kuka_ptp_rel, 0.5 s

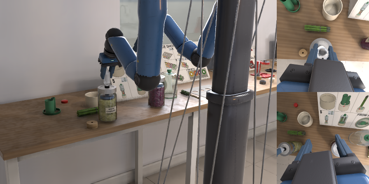R joints -15 17 118 0 -103 0, 571 -83 331, 51 14 -85, 25 -97 0, 72. L joints -6 -2 123 0 -94 0, 496 172 229, 45 -5 -89, -11 -99 0, 31. Torso joints 815. Base. Camera -900 958 597, 79 -55 -27, -57 -82 0

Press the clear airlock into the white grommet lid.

R: PTP_REL {A1 0.09, A2 -0.08, A3 -0.10, A4 0.07, A5 0.17, A6 -0.05}
L: PTP_REL {A1 -0.03, A2 0.08, A3 0.00, A4 -0.03, A5 -0.09, A6 0.02}
L: GRIP(47.7)
